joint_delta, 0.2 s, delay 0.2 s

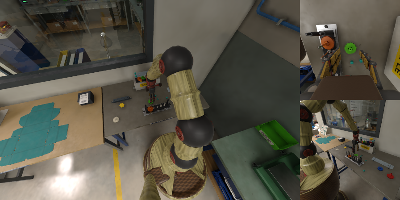R joints 1 15 36 94 0 36 -89, 562 -8 78, -2 0 -100, 100 -3 -2, 69. Torso joints 273. Base. Camera 46 170 891, 51 -17 -84, -31 -95 0

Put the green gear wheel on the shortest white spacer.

R500518513494498469502500 B500500500
